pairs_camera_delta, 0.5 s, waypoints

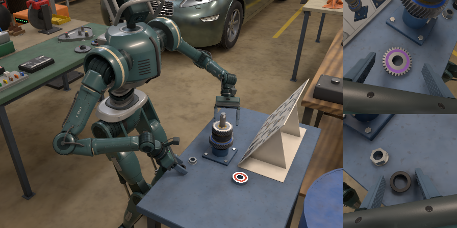R 44 218 1399, 66 52 54, 26 51 -82, 56. L 257 40 1585, -8 98 -18, -99 -6 12, 88. Base. Camera 1756, -1 -84 -54

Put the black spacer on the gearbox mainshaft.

R: position x=+0 y=+0 z=+0 rotation rx=+0.3 ry=-0.1 rz=+0.1 grip=-30 | L: position x=+0 y=+0 z=+0 | base forward=+0 left=+0 turn_left=+0.0
